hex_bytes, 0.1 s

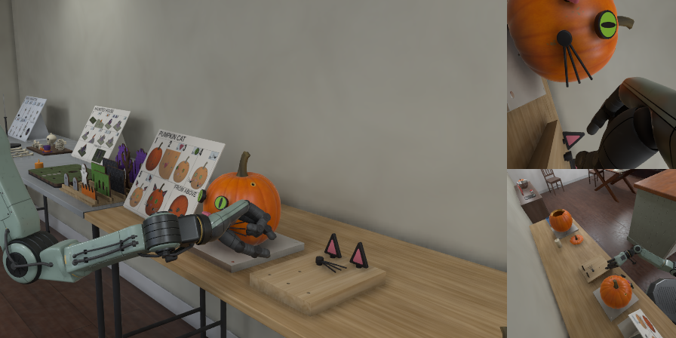R 32 403 1113, 82 56 12, 29 -58 76, 15, tips 20 32 149, 20 81 150, 8 52 90, -13 49 80. Base. Camera 1244, 0 20 98, 100 -1 0

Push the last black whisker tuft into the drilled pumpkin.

7C883484F8A37E878ADDB800800800800800800800800800800800800800800800
